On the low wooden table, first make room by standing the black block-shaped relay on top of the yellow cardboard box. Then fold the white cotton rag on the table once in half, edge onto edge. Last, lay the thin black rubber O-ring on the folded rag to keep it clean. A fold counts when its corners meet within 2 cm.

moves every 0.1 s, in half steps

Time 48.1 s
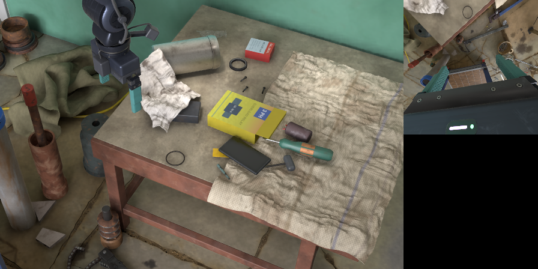C547 R456734498500600500564500423110e427555478

hold
R506508508
R513520522500502500495
R526538540
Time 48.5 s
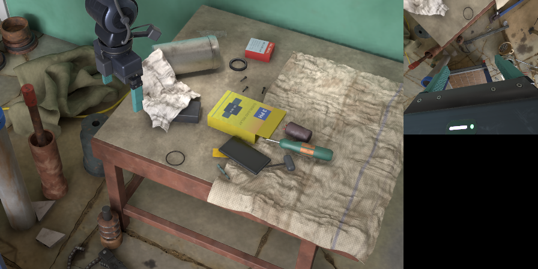C547 R457736500500600500563500423105e428556479

R535550554500504500496
R542562563500504500500
R545566571500506500496
R547570574500506500500
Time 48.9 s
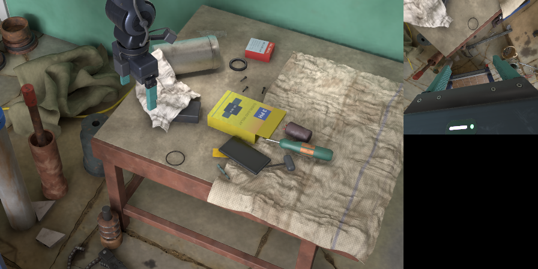C547 R465747512499600500561500421097e433568488

R548570576502506499497
R548568572502506499500
R543562568
R538556561500504500500
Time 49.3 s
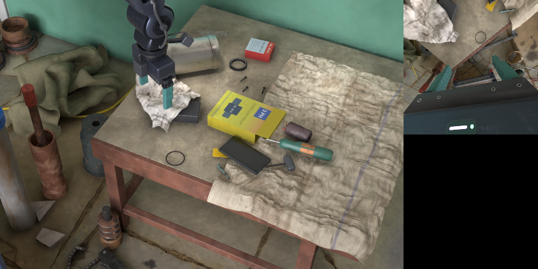C547 R473760525500600500559500419094e438582497

R534548552500504500500
R524534537
R514518520500502497497
R503504505500500497497
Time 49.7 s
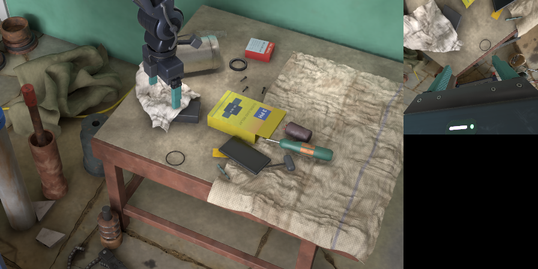C547 R477766531500600500557500418094e440591502

hold
R500498500500500500500
hold
R500500500
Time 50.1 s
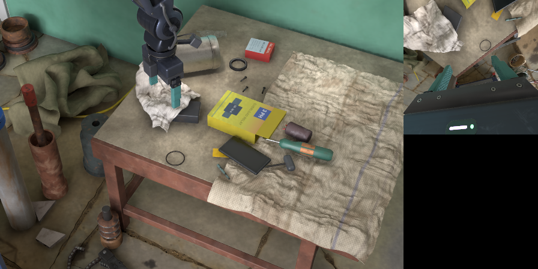C547 R477766531500600500557500418091e439591503

hold
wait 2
R507506507500508500500
R514516517500516500497
R522526528500526500500
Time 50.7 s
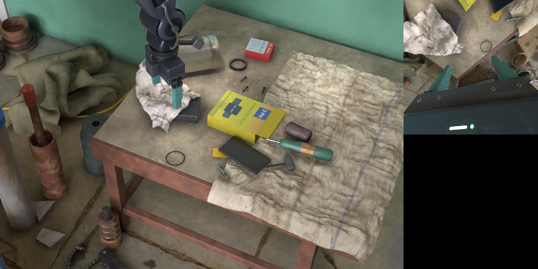C547 R479767533500600500552500414091e440592504

R526532533500530500500
R532536539500536500500
R536538541500538500495
R536540541500540500500
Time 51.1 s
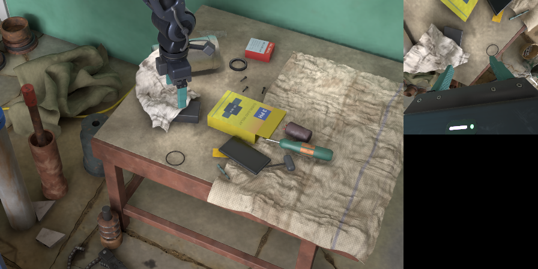C547 R485774540500600500531500405083e439601509

R534540542502540499500
R535542544502540499500
R537546542500538500496
R534552542500536500500
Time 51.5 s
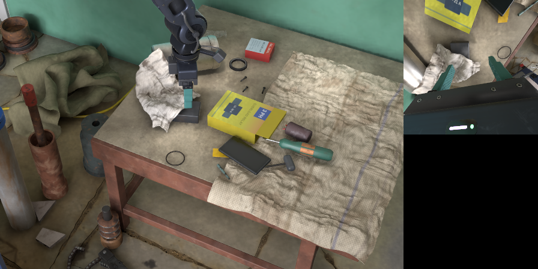C547 R492782548499600500506500400079e439613515

R532556539500532500500
R528558529502526499500
R523558526502520499500
R516552516
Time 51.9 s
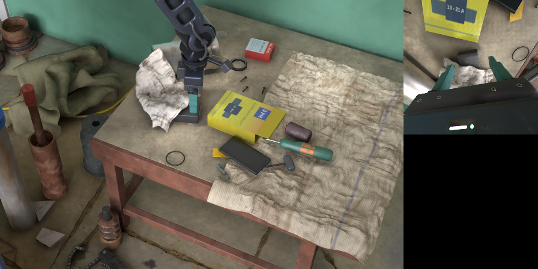C547 R497793554499600500490500401079e439627520

R510544510
R505526504
hold
hold
hold
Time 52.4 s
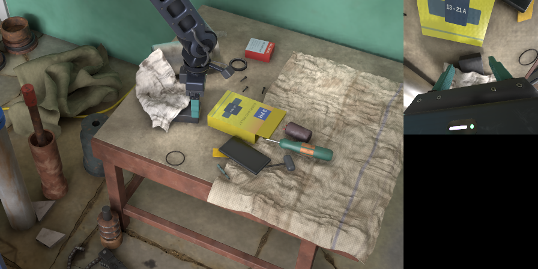C547 R498797555500600500489500401079e439633520

R504518502500502500493
R508536504
R507550503
R504548502
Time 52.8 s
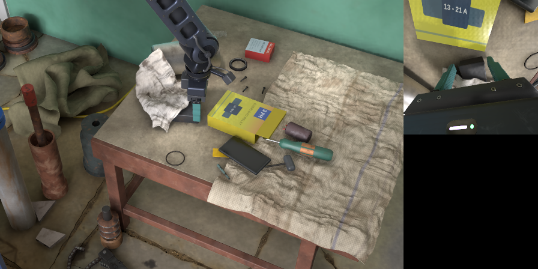C547 R499804555500600500488500401072e440639520

R501542502
R498532501500500500472
R496518501
R493512500
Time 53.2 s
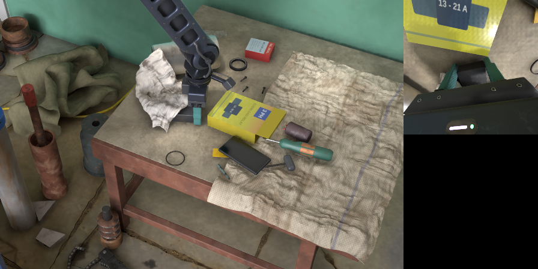C547 R499808555500600500488500401059e440644520

hold
hold
hold
R492510499497500492500
R493506497496500483500
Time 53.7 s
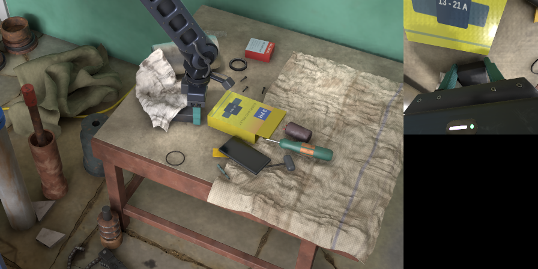C547 R498808556501600500488500401059e440644521

R495494496495502472500
R502476496494500463500
R509458499494500460500
R519446499495500462500
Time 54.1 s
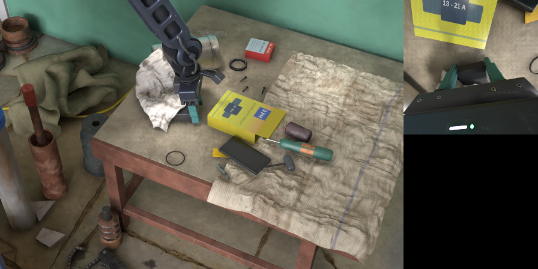C547 R499805555520598497488500401060e428639532

R532446497497500471500
R544452493498500480500
R561460489
R572466491
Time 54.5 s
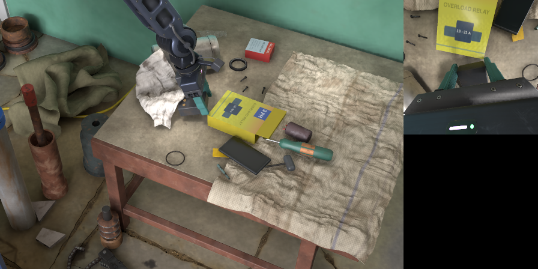C547 R506796554534594496488500401059e420636537

R581474490501500504500
R581484487502500513500
R580492488502500523500
R574500487503500532500
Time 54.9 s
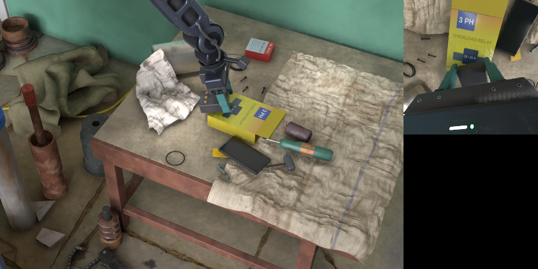C547 R521793552527596496487499401059e432637528

R566506490506500537500
R561508489506500537500
R551508493505500531500
R540510494503498522500
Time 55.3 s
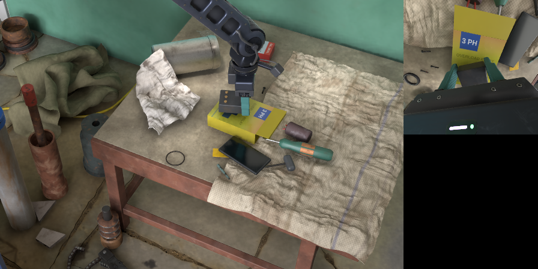C547 R532794550505600499488499401059e448649511

R524510496
R513508498501500504500
hold
hold
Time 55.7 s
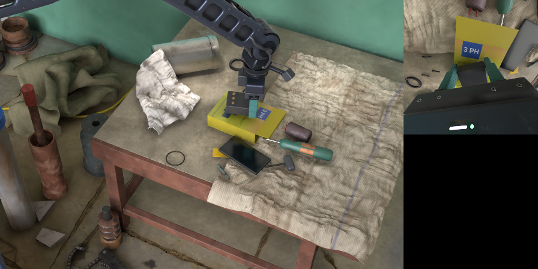C547 R536796549500600499488499401059e451655507

hold
hold
R502502499499500496500
R506504498499500488500
R507504500500500486500
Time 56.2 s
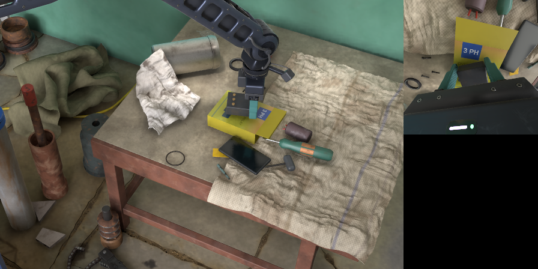C547 R536796549503600499488499401059e450655508

R507504500499500488500
R504506499500500493500
R503508500
R500508500499500498500
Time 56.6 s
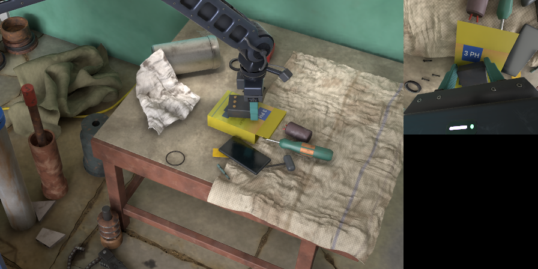C547 R537797549509600499488500401059e449654510

R500498500500500500500
hold
hold
R500500500
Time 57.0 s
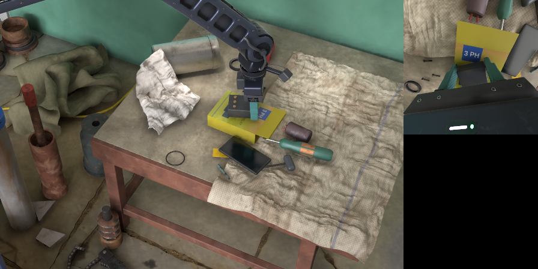C547 R537797549509600499488500401059e449654510

hold
hold
R500500500500500500518
hold
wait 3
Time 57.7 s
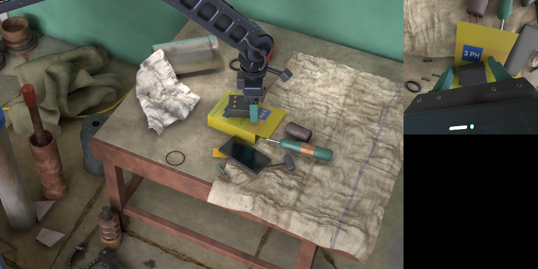C547 R537797549509600499488500401077e449654510

R500498500
hold
hold
hold
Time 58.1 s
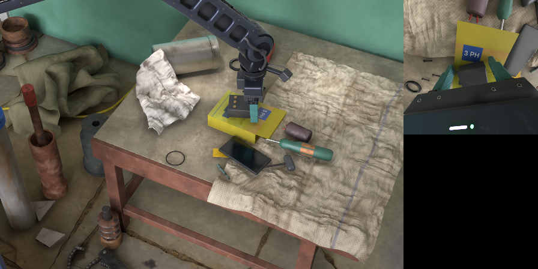C547 R537797549509600499488500401077e449654510

hold
hold
hold
hold
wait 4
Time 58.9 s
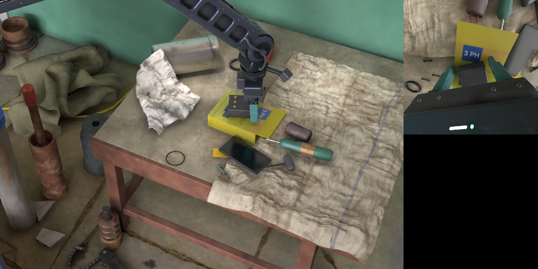C547 R537797549509600499488500401077e449654510

hold
hold
hold
hold
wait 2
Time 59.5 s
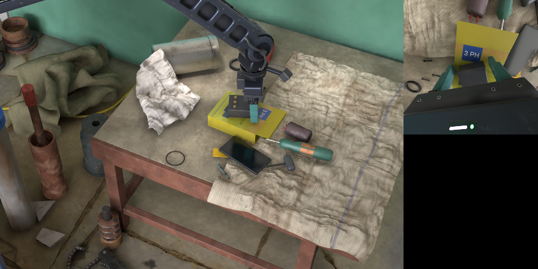C547 R537797549509600499488500401077e449654510

hold
hold
hold
hold
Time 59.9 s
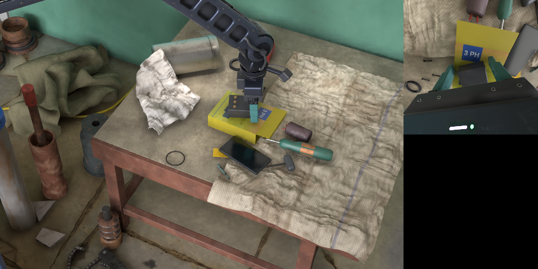C547 R537797549509600499488500401077e449654510

hold
hold
hold
hold
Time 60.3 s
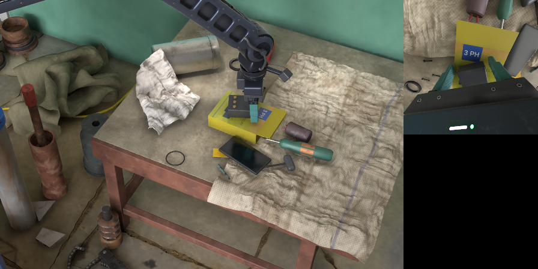C547 R537797549509600499488500401077e449654510

hold
hold
hold
hold
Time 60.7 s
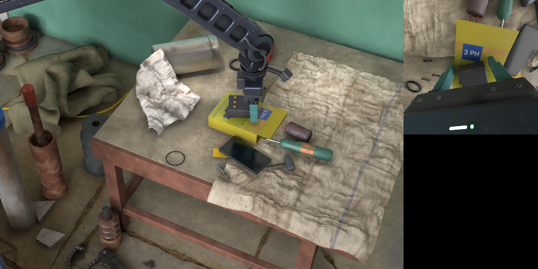C547 R537797549509600499488500401077e449654510

hold
hold
hold
hold
hold
